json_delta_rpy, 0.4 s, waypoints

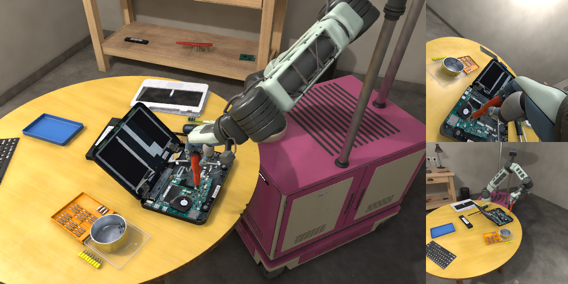R 695 315 952, 3 -11 -99, 59 -80 11, 6, tips 14 33 104, 16 62 108, 5 42 54, -8 32 49, -18 32 45. Camera 917 862 1523, -32 -68 -66, -91 42 0

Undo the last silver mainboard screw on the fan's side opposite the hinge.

{"arm": {"position": {"x": 1.4, "y": -0.5, "z": -5.3}, "rotation": {"roll": 0.0, "pitch": -0.1, "yaw": 0.2}, "grip": 0.00, "thumb": {"thumb_x": 0.7, "thumb_y": 11.5, "thumb_z": -4.4}, "index": {"index_x": 0.0, "index_y": -12.8, "index_z": -2.0}, "middle": {"middle_x": 0.0, "middle_y": 0.2, "middle_z": -0.2}, "ring": {"ring_x": -0.2, "ring_y": -0.1, "ring_z": 0.4}, "little": {"little_x": -0.3, "little_y": 0.0, "little_z": 0.9}}}
